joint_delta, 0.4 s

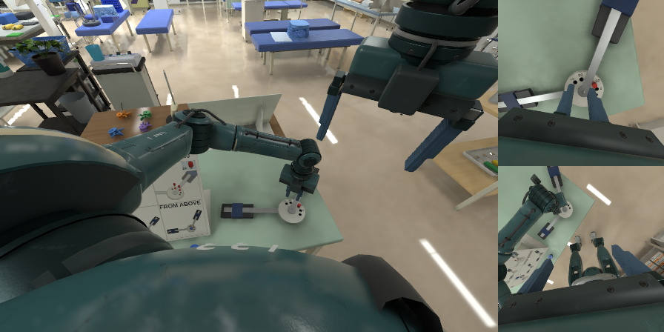R joints 109 14 -77 101 -68 103 -89, 353 3 465, 0 0 -100, 0 -100 0, 110. L joints 66 22 -93 77 70 -75 64, 486 96 80, 0 1 -100, 10 -99 -1, 26. Torso joints 481. Base. Head 31 49. Camera 96 40 646, 56 34 -75, 52 -85 0

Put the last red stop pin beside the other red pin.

L482659533601496496599500 B500500500 E500499
